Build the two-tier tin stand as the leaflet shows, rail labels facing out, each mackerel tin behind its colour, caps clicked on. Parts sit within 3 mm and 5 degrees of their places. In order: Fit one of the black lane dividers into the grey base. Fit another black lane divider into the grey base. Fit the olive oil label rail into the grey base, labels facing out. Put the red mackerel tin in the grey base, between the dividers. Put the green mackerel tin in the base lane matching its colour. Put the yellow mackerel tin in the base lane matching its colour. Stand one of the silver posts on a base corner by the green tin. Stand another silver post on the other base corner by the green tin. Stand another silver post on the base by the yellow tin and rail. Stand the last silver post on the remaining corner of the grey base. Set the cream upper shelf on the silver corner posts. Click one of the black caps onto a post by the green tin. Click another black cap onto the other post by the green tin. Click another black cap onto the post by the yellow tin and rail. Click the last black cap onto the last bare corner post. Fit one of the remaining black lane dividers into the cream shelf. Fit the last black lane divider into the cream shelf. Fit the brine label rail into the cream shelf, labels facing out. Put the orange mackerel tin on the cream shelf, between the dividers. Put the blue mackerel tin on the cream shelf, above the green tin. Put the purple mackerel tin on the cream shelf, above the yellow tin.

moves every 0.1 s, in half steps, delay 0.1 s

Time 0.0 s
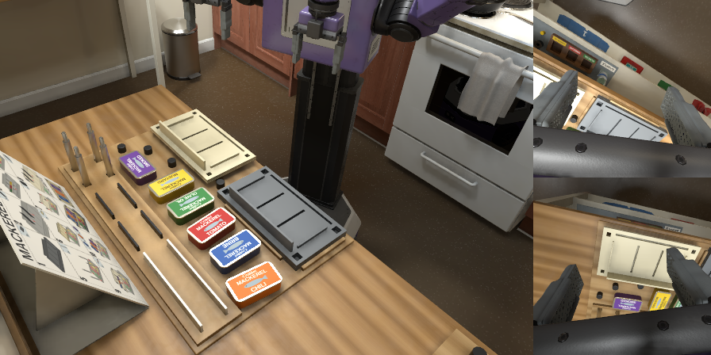C542 R466620522500600500589500455094e429571598 L534627497500600500589500455094e618567488

hold
B498500504
B493500513
B485500526
R504498502 B477499540
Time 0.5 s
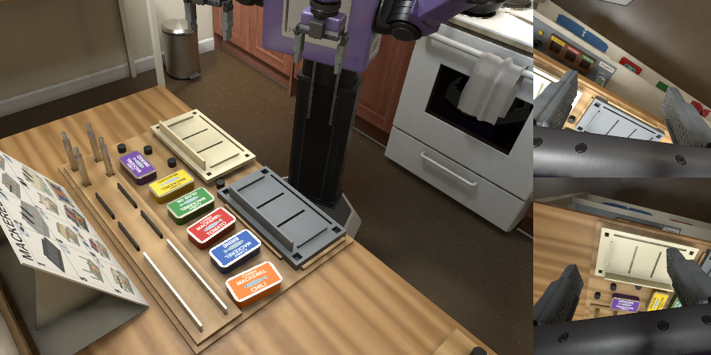C542 R468620522500600500590500457094e430571597 L537627498500600500590500457094e619567490

L508498505 B470499552
B464498561
R504498502 B460498568
B456497575
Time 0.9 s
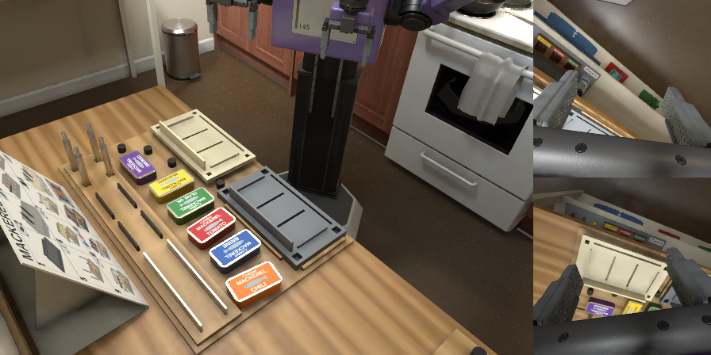C542 R484620522500600500596500471094e434571591 L556627509500600500596500471094e637567510

B454497578
R501500502 B454496580
B455497578
B457497574
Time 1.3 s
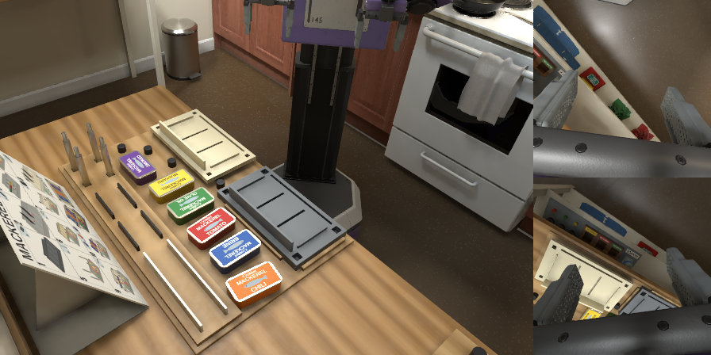C542 R508620526500600500600500494094e442571581 L580627530500600500600500494094e658567549

B460497567
B464498561
B470498549
B477499538
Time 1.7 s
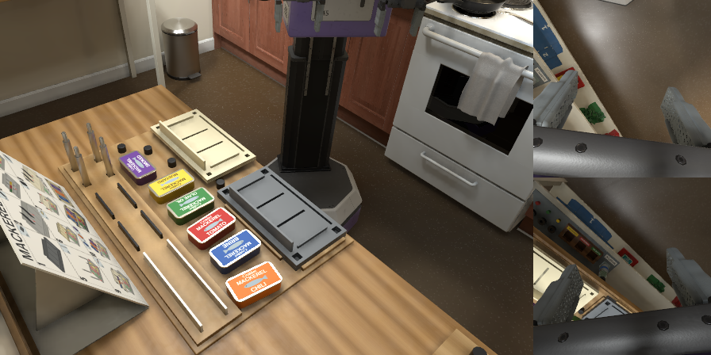C542 R526620534500600500599500513094e452571575 L596627551500600500599500513094e669567587

R498500497 L498500497 B485499526
R497502495 B493499512
B501499503
L497502495 B511499498
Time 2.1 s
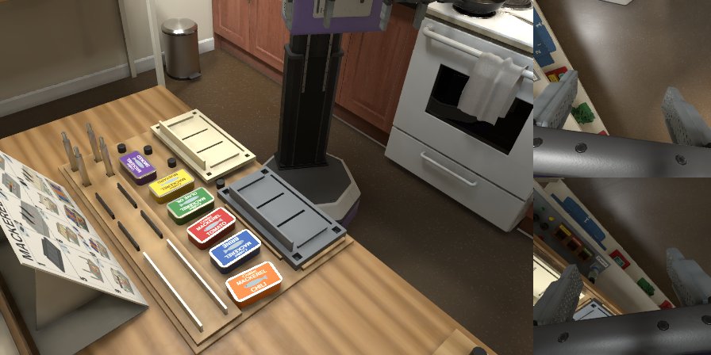C542 R531620537500600500598500519094e456571573 L600627559500600500598500519094e672567603

B521499496
B531499496
R500502493 B540499496
B549499494
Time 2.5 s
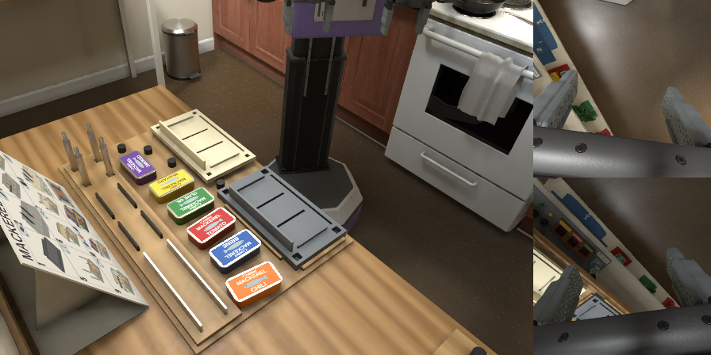C542 R530620529500600500598500517094e456571568 L600627549500600500599500517094e672567593

B556499492
B562499490
B566499489
B569499488
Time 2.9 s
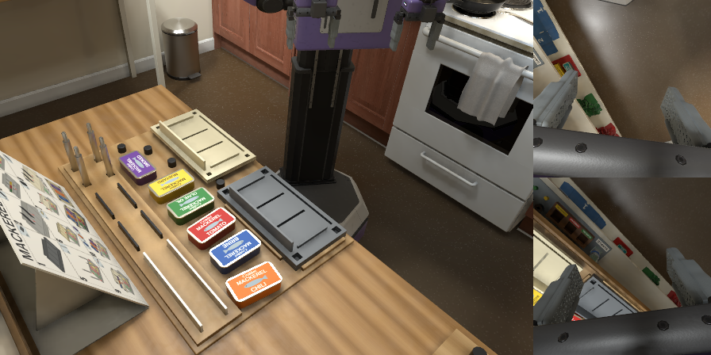C542 R531620506500600500599500514094e457571548 L601627524500600500599500514094e675567568

B571499487
B572499487
B570499487
B567500488
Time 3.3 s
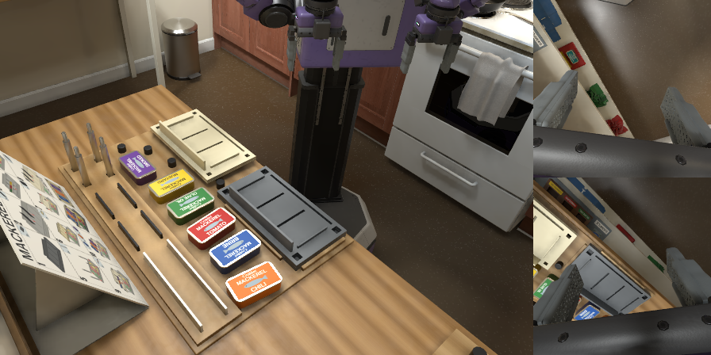C542 R531620477500600500599500510094e459571524 L602627493500600500600500510094e676567534

B563500489
B558500489
B551500489
L499498503 B542500491
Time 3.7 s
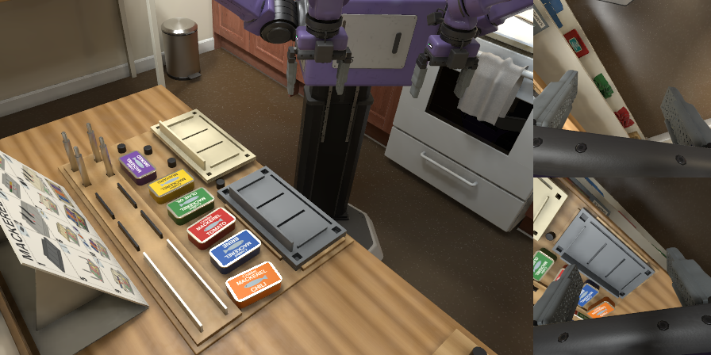C542 R529620453500600500600500507094e459571501 L601627466500600500600500507094e677567504

B533500493
B524500494
B514500497
hold
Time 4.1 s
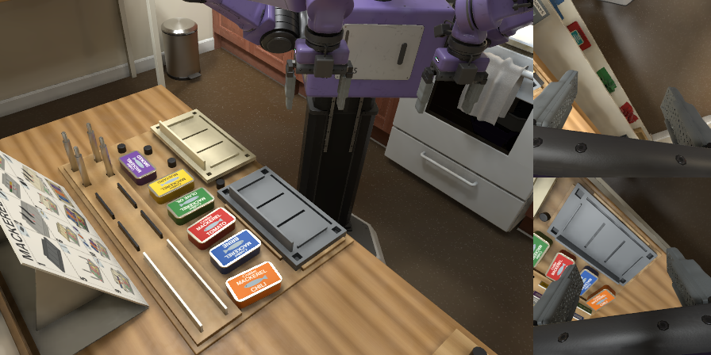C542 R528620440500600500600500505094e459571488 L600627452500600500600500505094e677567487

hold
hold
hold
hold
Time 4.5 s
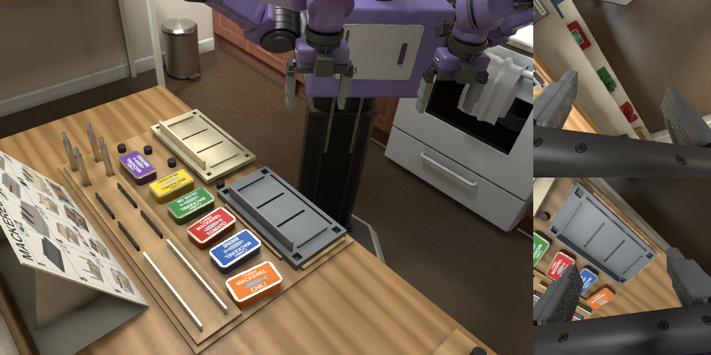C542 R529620441500600500600500505094e459571487 L600627453500600500600500505094e677567486

hold
hold
hold
R492488498500498500500
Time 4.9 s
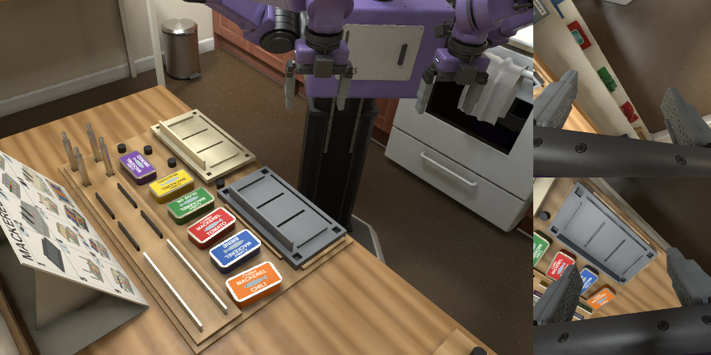C542 R528620440500600500600500505094e459571488 L600627452500600500600500505094e677567485

R477480493500496500500
R446488482500488500500
R414508471500480500500
R384534461500474500500e441576523
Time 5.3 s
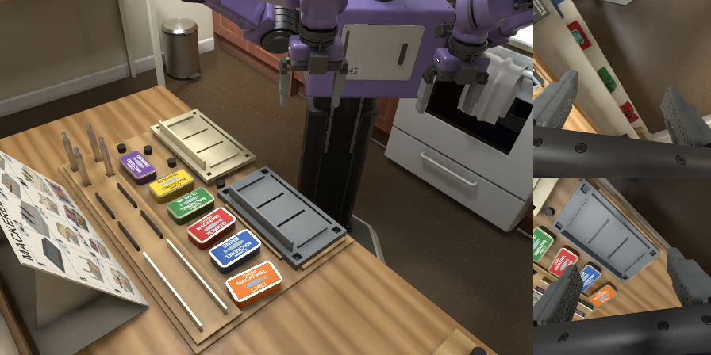C542 R524618439500600500600500508094e458572489 L600627452500600500600500505094e677567485

R367556456500470500460e438594522
R358572454500470500460
R358582454499470503460
R361588455499470503462
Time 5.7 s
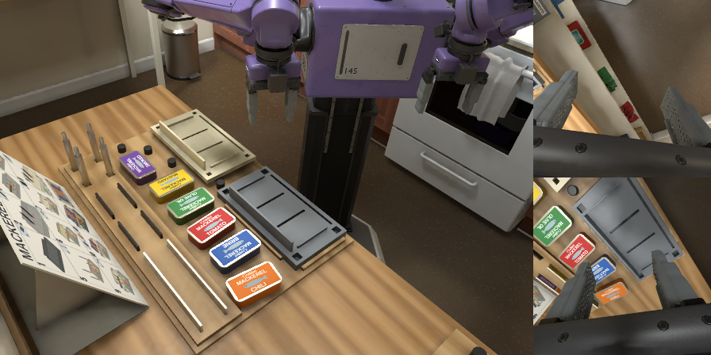C542 R504626432501600500597499524054e448585493 L600627452500600500600500505094e677567485

R364592455499470503500
R365596457499470503500
R365600457499470503500
R368602458499470503500
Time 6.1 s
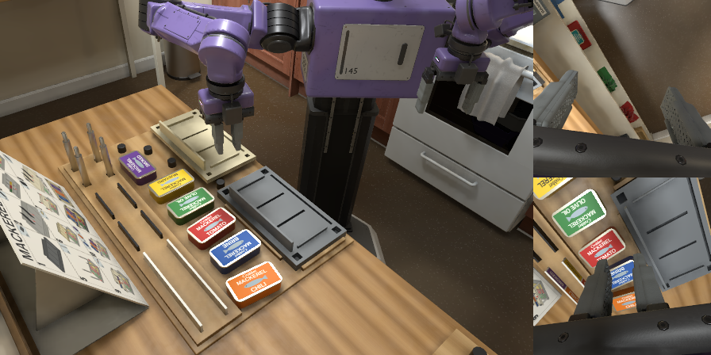C542 R482640426501600500592499539026e442598497 L600627452500600500600500505094e677567485

R369604457499470503500
R373606459498472501500
R374610461498472501500
R380612462498474501500
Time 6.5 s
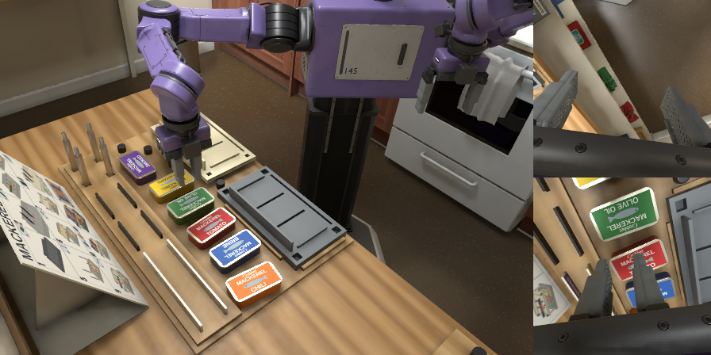C542 R462656419501600500585499553026e441605500 L600627452500600500600500505094e677567485

R388612464499476503500
R414596471498480504500
R440576479
R467548488497492502500
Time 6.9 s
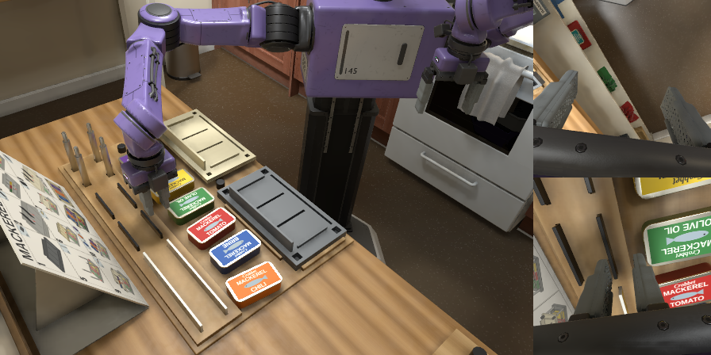C542 R446673414501600501578499563026e441607498 L600627452500600500600500505094e677567485

hold
hold
hold
hold
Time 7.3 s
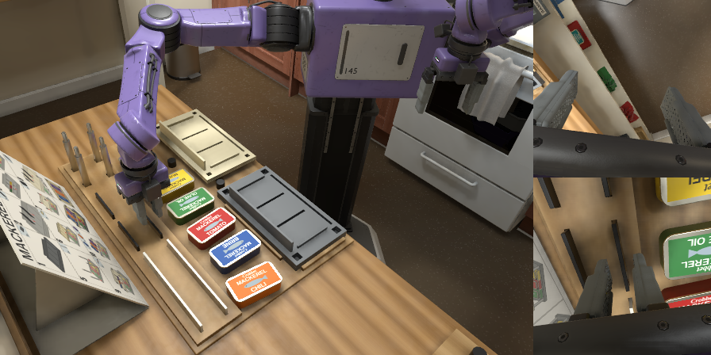C542 R443678413500600500576500565026e442607496 L600627452500600500600500505094e677567485

R502512499
R502524499
R502536499
R500536500
R500526500
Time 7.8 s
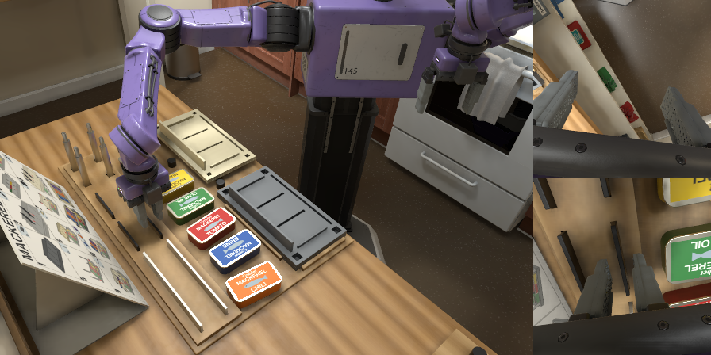C542 R443680413500600500576500565026e442607495 L600627452500600500600500505094e677567485

hold
hold
R500500500500500500474
R500500500
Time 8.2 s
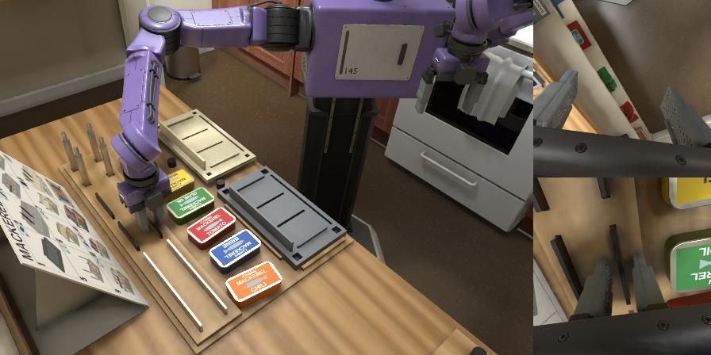C542 R443684413500600500576500565026e442607495 L600627452500600500600500505094e677567485

hold
hold
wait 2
R500488500
R503470501500498500500
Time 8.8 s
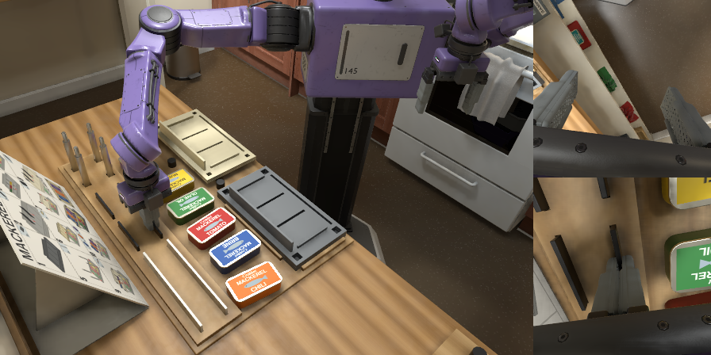C542 R443684413500600500576500565004e442607495 L600627452500600500600500505094e677567485

R513444502500492500500
R530422503500484500500
R560408505502466499500
R590404508502448499500e499492506
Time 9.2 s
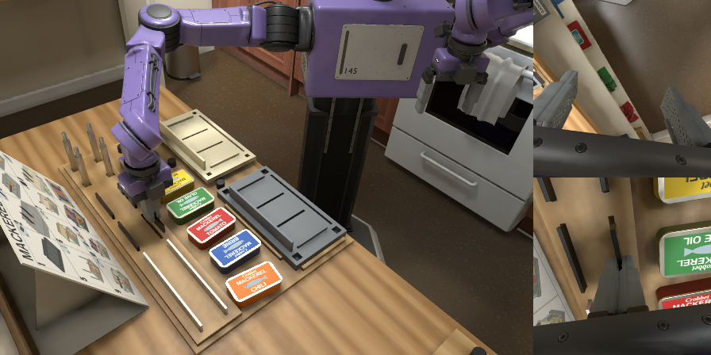C542 R446675413500600499573500569004e442607496 L600627452500600500600500505094e677567485

R615412511502432499500
R631424513500424500500
R642440515500418500500
R649454516500414500500
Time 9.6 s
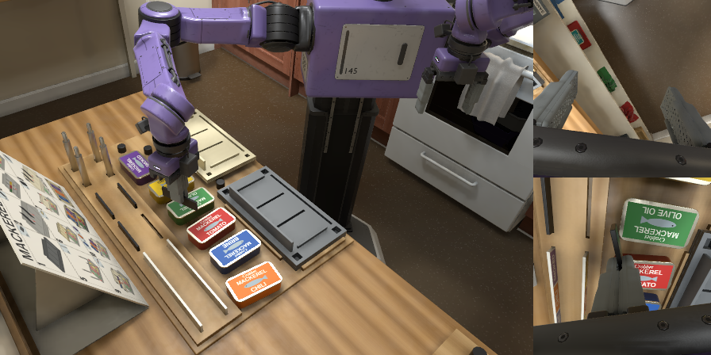C542 R463662415500600500545500589004e442605496 L600627452500600500600500505094e677567485

R653468515500410500500
R656482516502408499500
R656498516502408499500
R656512516502408499500e539472433
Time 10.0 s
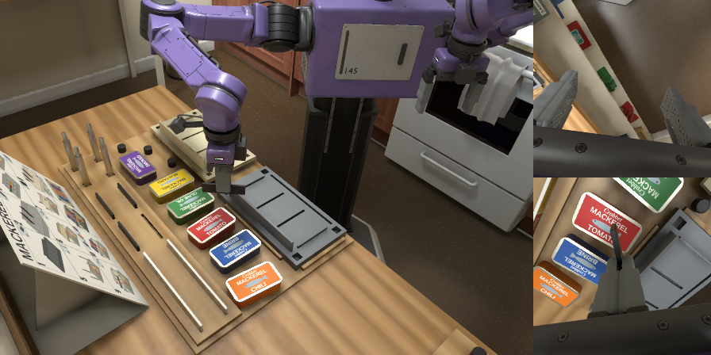C542 R486657417500600500498500600004e444599491 L600627452500600500600500505094e677567485

R653532515500412500500e544482428
R643554514499416498500
R623580513501430497500
R596598511501444497500
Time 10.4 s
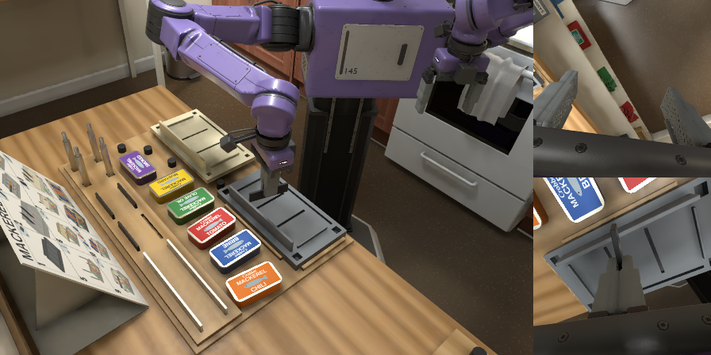C542 R509662418499600500453499588004e451595480 L600627452500600500600500505094e677567485

R564594508501464497500
R535580504499478498500
R515550502
hold
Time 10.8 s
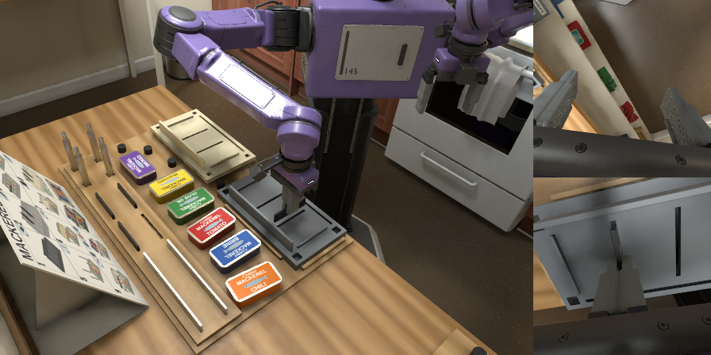C542 R520675419500600501436499577004e457598471 L600627452500600500600500505094e677567486

R503510501
hold
hold
hold
hold
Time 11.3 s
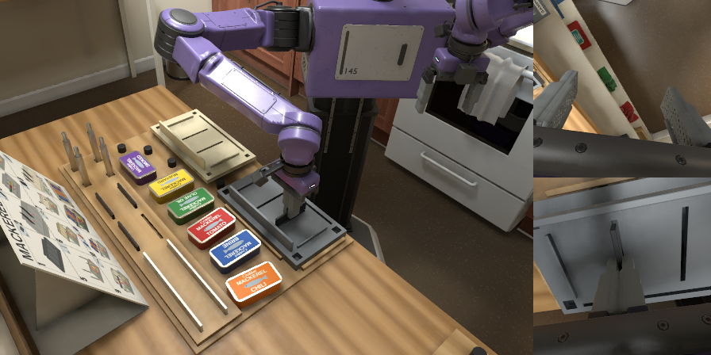C542 R520677420500600500435500576004e457599470 L600627452500600500600500505094e677567486

R497504499
R497506499502500499500
R497510499
R499510498
R499512498
